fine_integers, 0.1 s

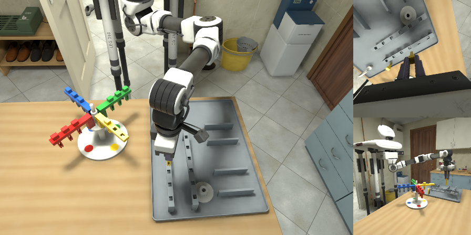R 837 80 198, 3 5 -100, 96 -29 2, 14. Base. Camera 1158 36 761, -62 11 -78, 10 99 5
83693,7965,19752,-25077,-18621,-842,1382,0,0,0

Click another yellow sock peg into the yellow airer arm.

81701,5015,23853,-26415,-16893,-580,0,0,6,1
